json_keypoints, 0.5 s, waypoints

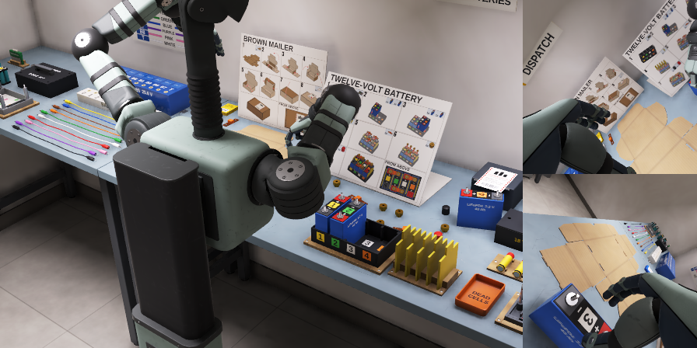R 540 127 130, 0 0 -100, -20 98 0, 47, tips 13 9 104, 20 69 106, 6 69 105, -9 34 55. L 434 359 400, 0 0 -100, -100 0 0, 81, tips 13 10 103, 18 -89 104, 3 -89 105, -11 -90 102. Base. Camera -886 -959 1087, 65 57 -50, 63 -77 -6
{"right": {"points": [539.2, 127.3, 249.8, 546.3, 94.3, 129.8, 533.1, 160.5, 129.8], "thumb": [12.9, 9.3, 104.3], "index": [20.3, 69.5, 105.6], "middle": [5.7, 69.3, 105.5], "ring": [-8.5, 34.0, 55.4]}, "left": {"points": [434.3, 359.4, 520.2, 383.8, 359.2, 400.3, 484.4, 359.2, 400.1], "thumb": [12.6, 10.3, 103.3], "index": [17.7, -89.0, 104.3], "middle": [3.4, -89.5, 105.3], "ring": [-10.5, -90.1, 102.1]}, "base": [0.0, 0.0, 0.000]}

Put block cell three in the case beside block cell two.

{"right": {"points": [539.8, 127.3, 215.6, 546.5, 92.1, 95.4, 532.9, 164.3, 95.9], "thumb": [12.9, 6.3, 104.3], "index": [20.3, 72.5, 105.6], "middle": [5.7, 72.4, 105.5], "ring": [-8.6, 34.0, 55.5]}, "left": {"points": [434.3, 359.3, 520.3, 383.8, 359.1, 400.4, 484.4, 359.1, 400.2]}, "base": [-0.1, -0.2, 0.000]}
